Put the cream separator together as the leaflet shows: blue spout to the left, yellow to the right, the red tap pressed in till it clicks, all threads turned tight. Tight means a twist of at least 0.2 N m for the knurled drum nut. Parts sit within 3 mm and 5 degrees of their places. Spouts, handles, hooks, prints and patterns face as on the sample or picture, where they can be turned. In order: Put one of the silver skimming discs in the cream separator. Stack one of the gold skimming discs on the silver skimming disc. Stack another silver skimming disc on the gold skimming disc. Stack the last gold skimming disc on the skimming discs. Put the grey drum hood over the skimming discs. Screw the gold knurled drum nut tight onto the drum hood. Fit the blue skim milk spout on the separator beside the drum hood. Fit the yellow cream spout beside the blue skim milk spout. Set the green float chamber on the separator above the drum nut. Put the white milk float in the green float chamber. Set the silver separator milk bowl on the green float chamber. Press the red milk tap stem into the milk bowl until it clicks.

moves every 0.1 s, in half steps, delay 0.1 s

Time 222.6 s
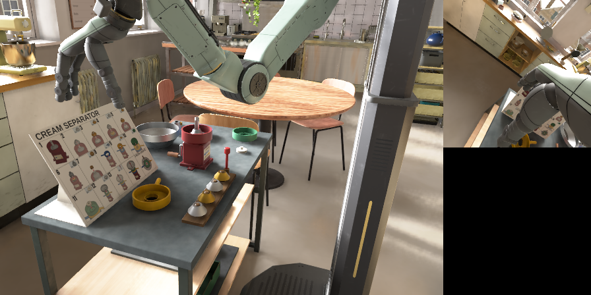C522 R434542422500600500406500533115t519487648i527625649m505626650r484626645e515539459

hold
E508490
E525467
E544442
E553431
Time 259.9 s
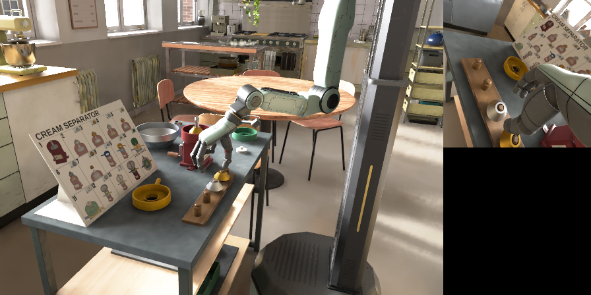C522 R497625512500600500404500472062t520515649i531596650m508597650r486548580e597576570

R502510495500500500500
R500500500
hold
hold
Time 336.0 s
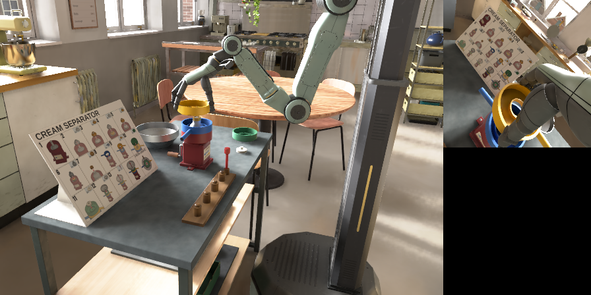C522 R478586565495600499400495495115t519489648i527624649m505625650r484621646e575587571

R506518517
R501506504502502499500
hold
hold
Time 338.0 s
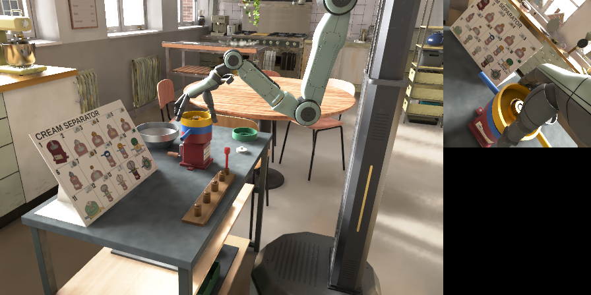C522 R478598568495600502400495497115t519485647i527627648m505626649r484623646e583588571

Rt500495497i500504497m500507496r500508498
Rt501491495i500508495m500509495r500510495
Rt500490495i500510494m500509495r500510494
R500500500t500496497i500505497m500505497r500506496
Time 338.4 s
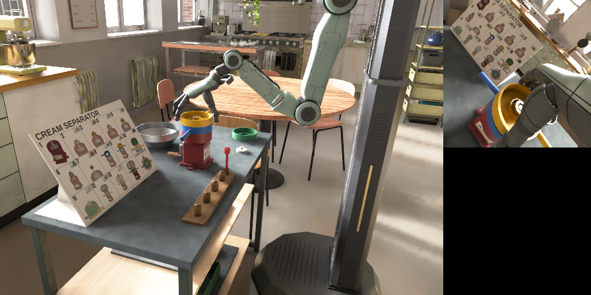C522 R478598568496600502400496497115t519477642i527634644m505636644r484633641e583588571

R500496500m500501499
R500474500m500498501
R500450500
R502440506
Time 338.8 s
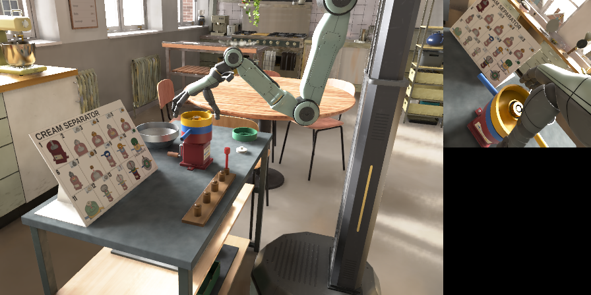C522 R478593568495600502400495497115t519477641i527636643m505636643r484636639e580588571

R504446518
R510470543
R517496570t500501501i500498501m500499501r500499501
R522518588i500499500m501500500r500498502
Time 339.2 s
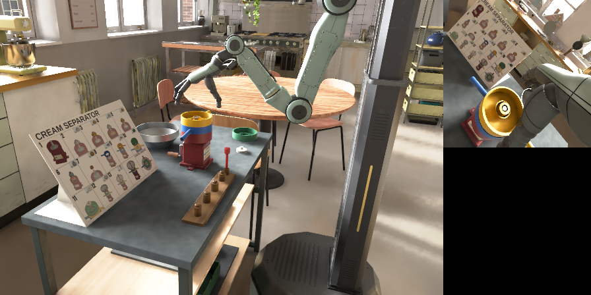C522 R480586577495600502400496497115t519477641i527635643m505636644r484636640e576587573

R524532594t500509503i500495502m500497501
R524542594t501502501i500498501m500498501
R526546593t500505502i500498501r500499500
R531548591t500513503i500494502m500496501
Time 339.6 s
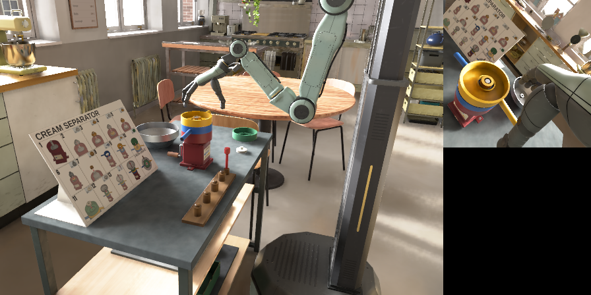C522 R486594597495600501400495497115t519482644i527632644m505633645r484634641e583588576

R538548586500502500500t500497499i500502499m500501500
R544546584t500502501i500499501m500499501
R551548579t500491498i500504499m500502500
R556548575
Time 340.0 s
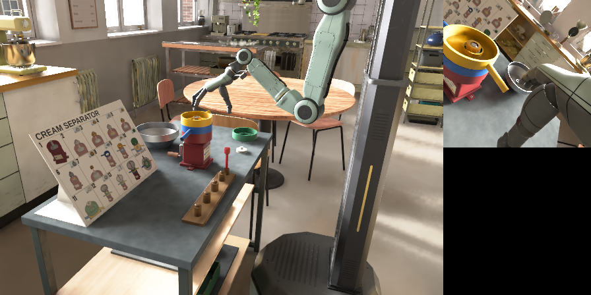C522 R494603614495600500400495498115t519485645i527631645m505633646r484634641e588589576

R561548571m500501500
R567548567
R572546563499500498500
R575546558
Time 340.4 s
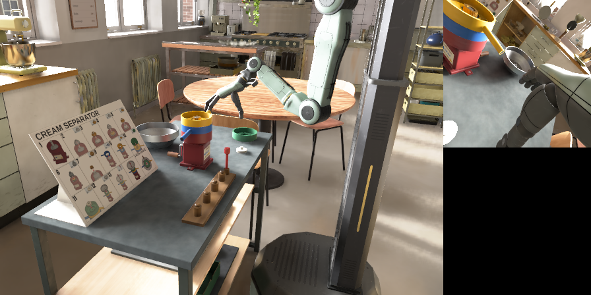C522 R510615631495600500400495498115t519479644i527633644m505634646r484634641e594589574

R576546555
R576548555
R570546551
R555538539
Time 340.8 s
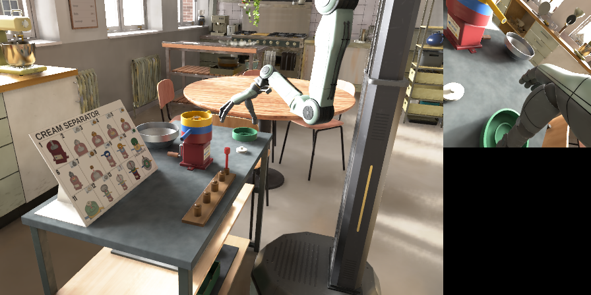C522 R525624642495600500400495498115t519479644i527633644m505634646r484634641e596589573

R538528527
R517516513
hold
R500498500
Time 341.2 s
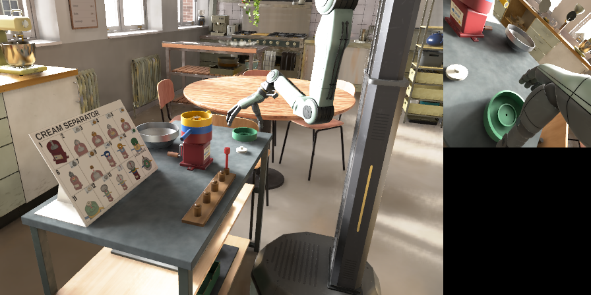C522 R532630647495600500400495498115t519479644i527633644m505634646r484634641e596589574

R500498500
R500502500
R499512498
R501524497
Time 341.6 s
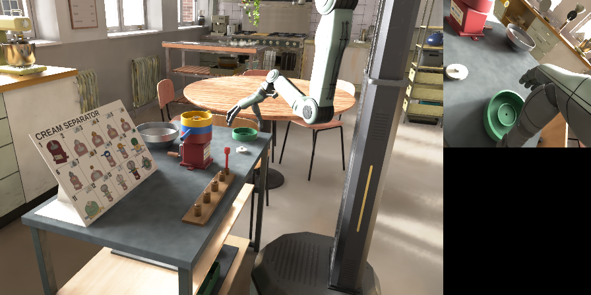C522 R532631646496600500400496498115t519479644i527633644m505634646r484634641e596589574

R501534497
R501538497
R501532497
R502524499
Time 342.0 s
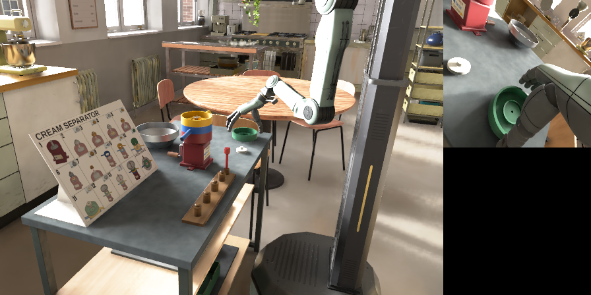C522 R532637646496600500400496498115t519479644i527633644m505634646r484634641e596589573

R500516500
R500510500t500503501i500499501m500498501r500499501
R500504500500502500500t500506503i500496503m500494503r500496503
Ri500495503r500495503
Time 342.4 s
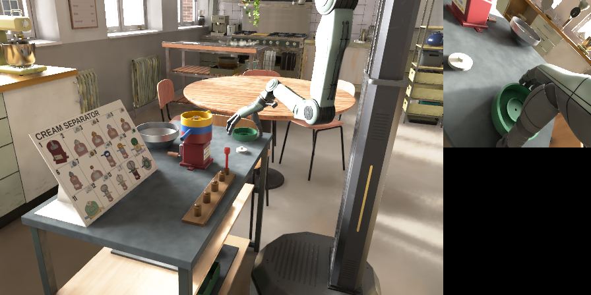C522 R532641646496600500400496498115t519482645i527632646m505631647r484632642e597589572

Rt500504502i500493503m500495502r500494503
Rt500503502i500493503m500495502r500494502
Rt500503501m500496501r500495501
Rt500499500i500501500m500496501r500496500
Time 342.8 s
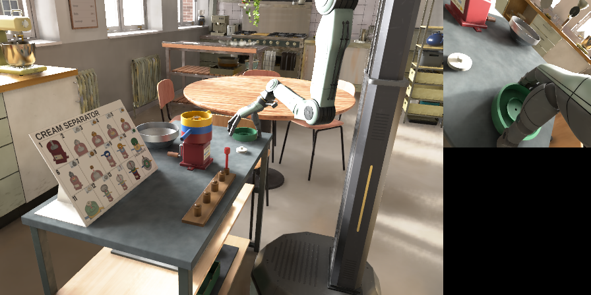C522 R532640646496600500400496498115t519485647i527626649m505625650r484625645e597589572

Rt500502500i500499500m500499500r500495500
Rt500512503i500494502m500497500
Rt501523505i500488504m500495501
Rt501527505i500485504m500491501
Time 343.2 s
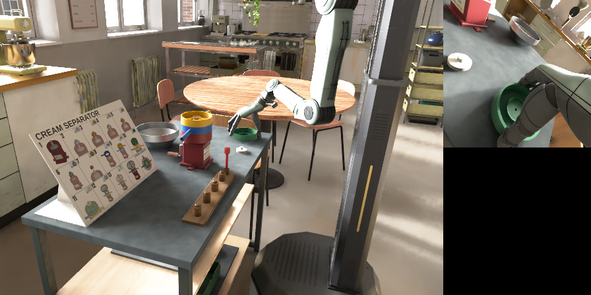C522 R532640646495600500400495499115t519488648i527626649m505624650r484620645e597589572

Rt500525504i500484504r500495501
R500502500500498500500t500527505i499480505m500487501
Ri499481504
Rt500529505
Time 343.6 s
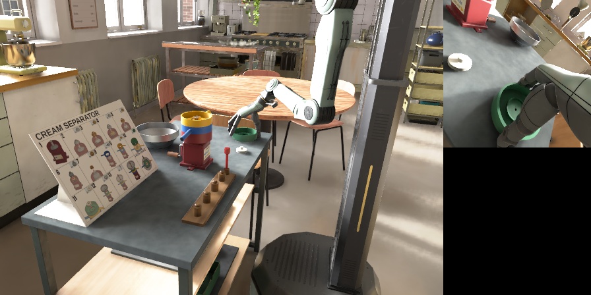C522 R532640646495600500400495498115t520486647i527624649m505623650r484619646e597589572

R500500500i499483504m501490500r501498500
R499478498
R499448496
R495418493
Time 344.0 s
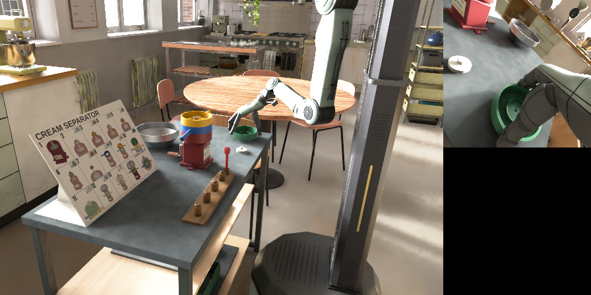C522 R532635646495600500400495498115t520485647i528624650m505622650r484618646e597589572

R491400488
R486394480
R481398471
R470404460
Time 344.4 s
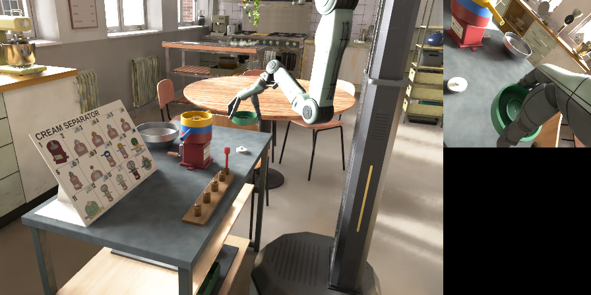C522 R529613641496600500400496498115t520485647i528624650m505622650r484618646e595589575

R464412449
R458422439
R454432432
R450442427
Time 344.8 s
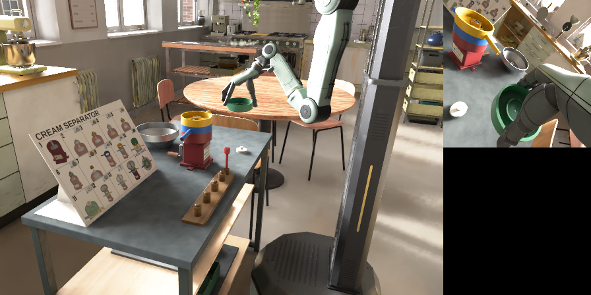C522 R521597630496600501400496498115t520485647i528624650m505622650r484618646e594589576

R446452422
R444462418
R443468415
R440474413
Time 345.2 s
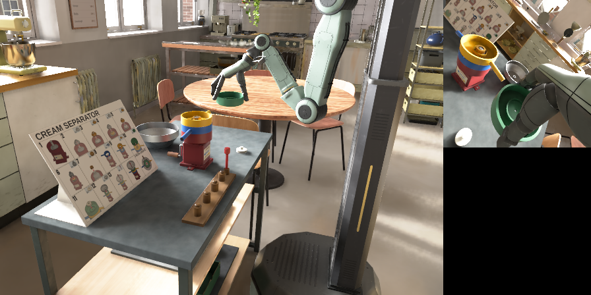C522 R508586610496600500400496498115t520485647i528624650m505622650r484618646e589589577

R440480413
R440484413
R440486413t499533506i498485504m501492500r500498500
R440488413
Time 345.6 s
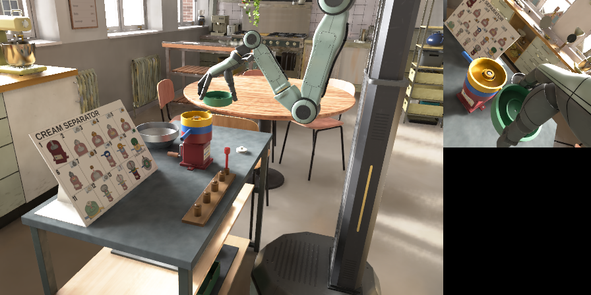C522 R494583591496600500400496498115t519485647i527623650m505622650r484618646e583588576

R438490412
R438498414
R445508420i499483503m501489500r501496501
R461518442
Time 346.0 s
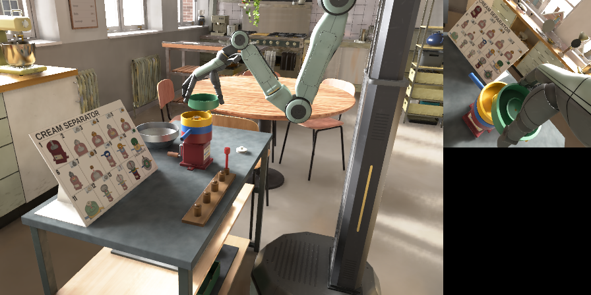C522 R481582572496600500400496498115t519487647i527624649m505624650r484620645e574587572

R477524466
R490518489
R497506499
hold
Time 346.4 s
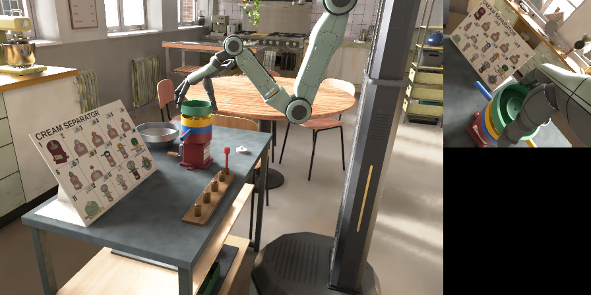C522 R478586568496600500400496498115t519487647i527622649m505624650r484620646e575587571

hold
R500504500502500499500
R500510500506500498500
R500514500505500496500
R500516500503500497500i499486504
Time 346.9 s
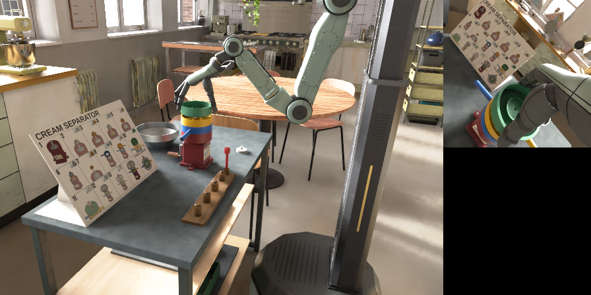C522 R478587568497600502400497498115t519487647i527622649m505624650r484620646e575587571

R500512500502500499500
R500508500
R500504500
R500504500t499523505i499487504m501491501r501497500
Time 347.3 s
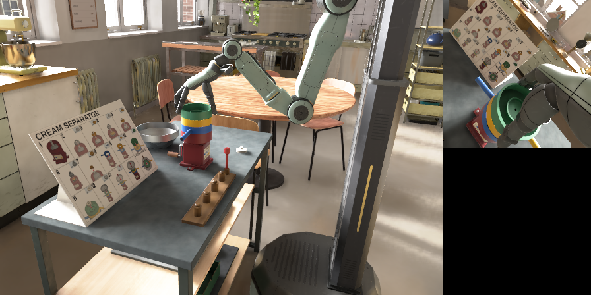C522 R478590568498600503400498498115t519487647i527625649m505624650r484620646e577587571

Rt499508502i500496501m500497500r500499500
R500504500t500501500i500501500m500501500r500501500
R500504500502502499500t500501501
Ri500501500m500501500r500502500
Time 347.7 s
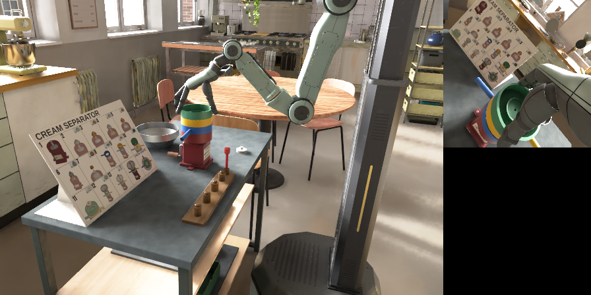C522 R478590568497600503400497498115t519483646i527626649m505625650r484620646e577587570

Rt500501500i500501499m500501500
Rt500498499i500505498m500503499r500503500
R500500500499500498500t500493496i500509494m500508496r500509498
Rt500491495i500509494m500510494r500513494
